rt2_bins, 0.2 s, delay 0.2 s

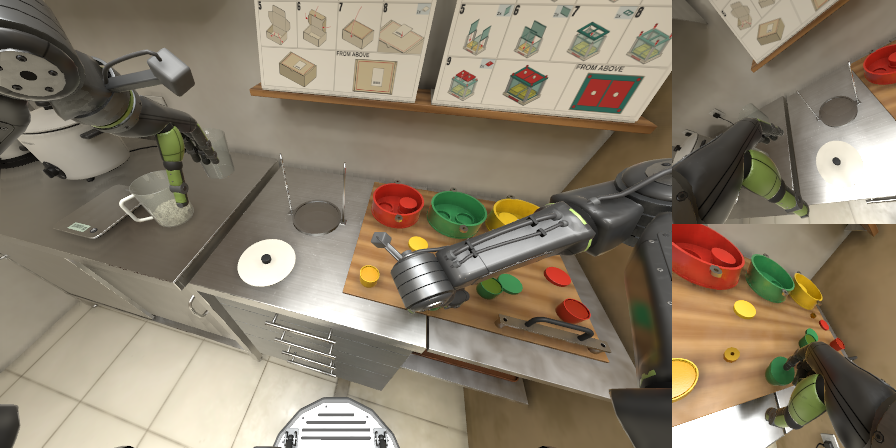R 340 -196 63, 0 1 -100, 53 -85 0, 42, tips 15 8 125, 15 86 126, 6 44 74, -10 40 66, -22 39 60. L 433 228 317, 0 0 -100, -100 0 0, 96, tips 15 12 123, 21 -106 124, 4 -106 125, -13 -107 122, -28 -104 102. Base. Head 0 46. Camera 107 -2 541, 69 0 -72, 0 -100 0

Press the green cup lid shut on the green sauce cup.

0 128 128 123 128 128 128 143 128 128 128 128 128 128 128 128 128 128 128 128 128 128 128 127 128 128 128 128 128 0 128 128 128 128 128 128 128 128 128 128 128 128 128 128 128 128 128 128 128 128
